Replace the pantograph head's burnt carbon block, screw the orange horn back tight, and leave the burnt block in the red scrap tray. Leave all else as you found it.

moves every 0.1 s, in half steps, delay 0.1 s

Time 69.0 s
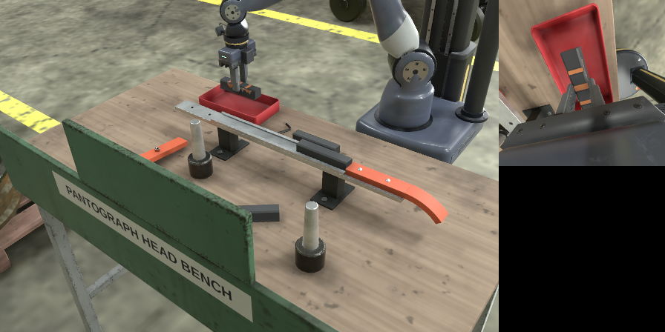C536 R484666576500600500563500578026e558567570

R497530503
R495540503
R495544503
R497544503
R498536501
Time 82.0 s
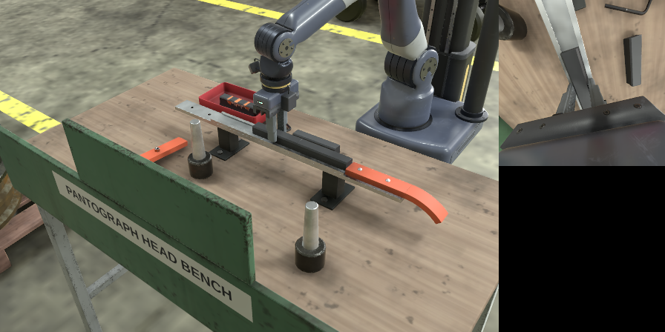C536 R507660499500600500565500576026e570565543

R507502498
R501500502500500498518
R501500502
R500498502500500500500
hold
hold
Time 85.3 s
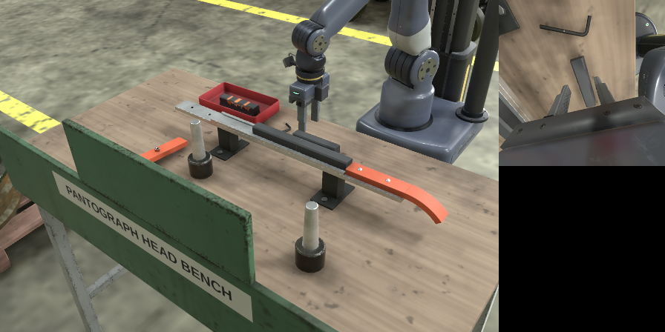C536 R528669526500600500564500576047e587558557

hold
R500500500
R505506497
R510516494
R515528489
R520538486500500500493
R517540488
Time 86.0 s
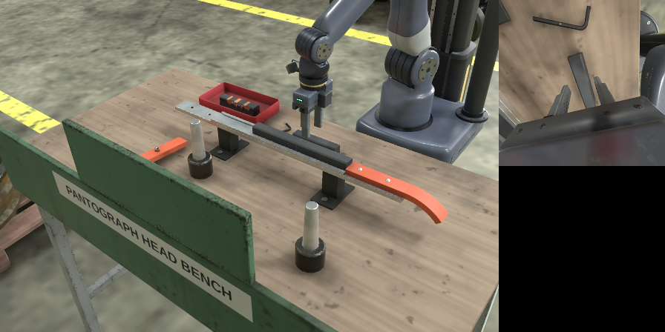C536 R531674524500600500564500576047e585558556

R510534492
R505522497
R502514500
hold
hold
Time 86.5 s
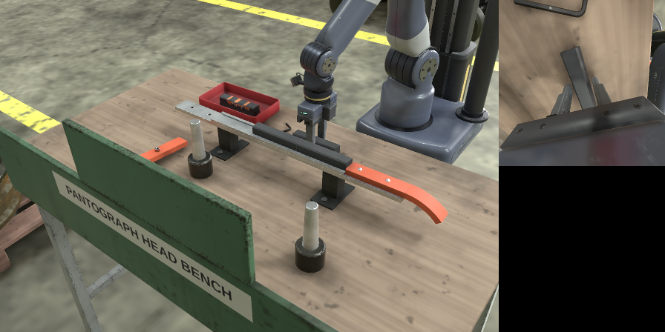C536 R533681522500600500564500576040e581560552

R500498500500500500460
hold
hold
R500500502
hold
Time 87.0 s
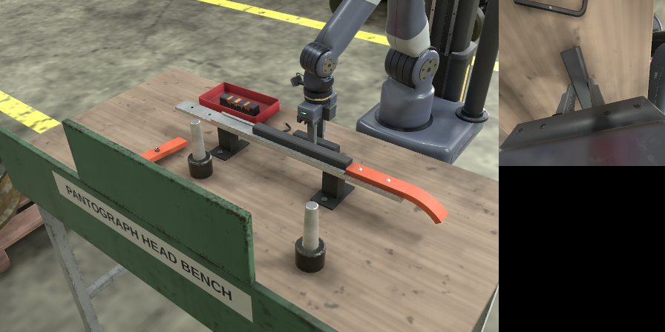C536 R533681522500600500564500576026e581560552

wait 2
R498488501
R491472504
R465456510
R438446518
R420442523
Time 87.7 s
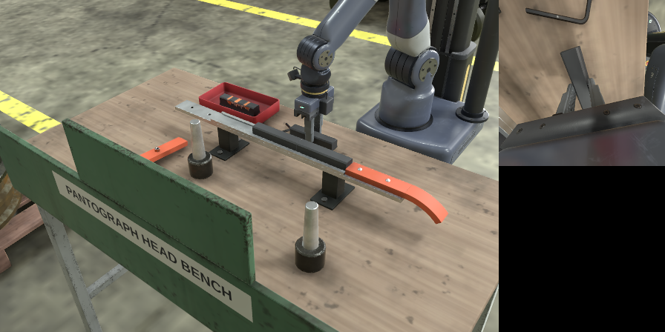C536 R529676523500600500564500576026e583559554

R411442525
R407444526
R407444526
R407446524
R407448526
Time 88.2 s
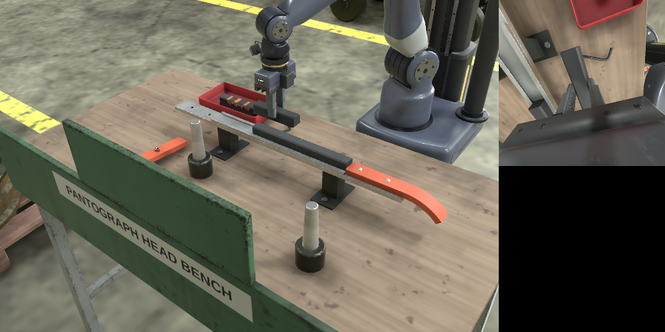C536 R505660530500600500564500577026e575561556

R404456528
R404466528
R401478527500502500500
R396486530
R394494529
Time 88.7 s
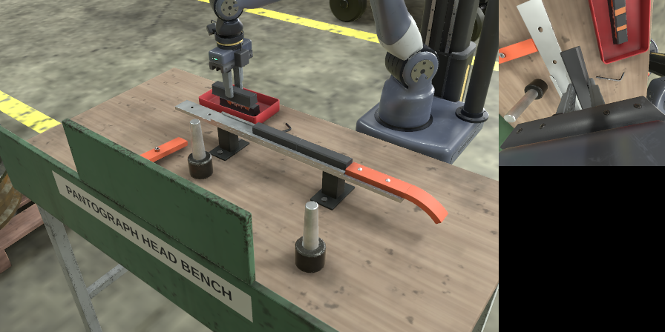C536 R478649538501600500565500576026e558568556

R398500528
R416512524
R440524516
R472534505
R497540497
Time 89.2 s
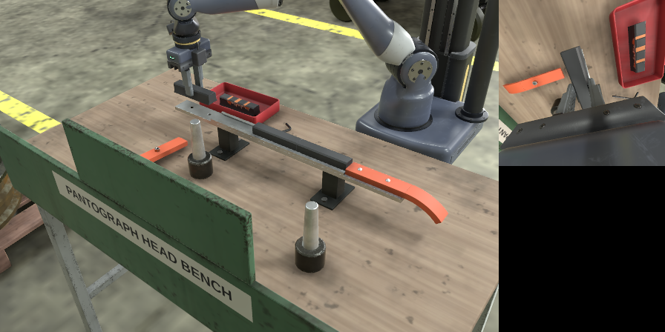C536 R454652545501600500565499576026e537584556

R507532496
R507522498
R504512499
R502506500
R502504500
